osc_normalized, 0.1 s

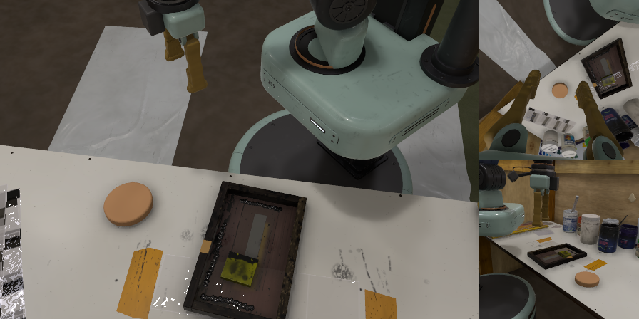R 259 -104 585, -3 0 -100, 12 99 -1, 64. Camera 499 359 1054, -35 -47 -81, -80 60 0

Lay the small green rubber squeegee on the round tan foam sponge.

[0.037, 0.111, -0.074, 0.007, 0.028, -0.098, -0.28]
